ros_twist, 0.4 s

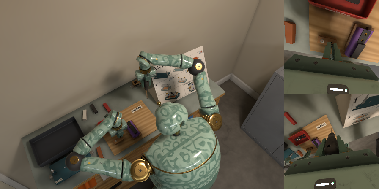R 512 -75 249, 0 1 -100, -24 -97 -1, 33. L 403 207 63, 1 1 -100, -2 -100 -1, 8. Base. Camera -222 366 1269, 53 -29 -79, -55 -83 -6

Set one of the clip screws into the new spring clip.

right_twist: {linear: {x: 0.000, y: 0.000, z: 0.000}, angular: {x: 0.00, y: 0.00, z: 0.00}}
right_gripper: {position: 0.000}
left_twist: {linear: {x: 0.039, y: -0.119, z: 0.043}, angular: {x: 0.00, y: 0.00, z: 0.00}}
left_gripper: {position: 0.007}
cmd_vel: {linear: {x: 0.000, y: 0.000}, angular: {z: 0.000}}
